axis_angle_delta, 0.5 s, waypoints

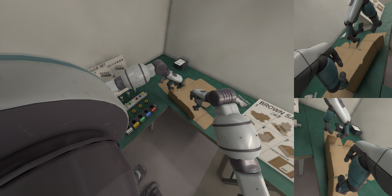R 624 138 924, 0 1 -100, 67 74 0, 33, tips 24 21 137, 24 95 138, 8 54 93. L 647 317 919, 15 -8 -99, -76 62 -16, 9, tips 25 -37 132, 27 -78 133, 8 -54 91. Base. Camera 110 56 1514, 40 46 -80, 75 -66 0

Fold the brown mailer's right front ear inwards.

right position: -6.7 -3.8 -0.7; rotation: -0.01 0.00 -1.00 33.0; thumb: 0.0 0.0 0.0; index: 0.0 0.0 0.0; middle: -0.1 0.0 0.0
left position: 0.6 -2.0 -0.7; rotation: 0.13 0.16 -0.98 35.0; gripper: 1.6; thumb: -0.1 0.4 0.1; index: -0.1 -0.5 0.3; middle: 0.0 0.0 0.3
base: 0.0 0.0 0.0
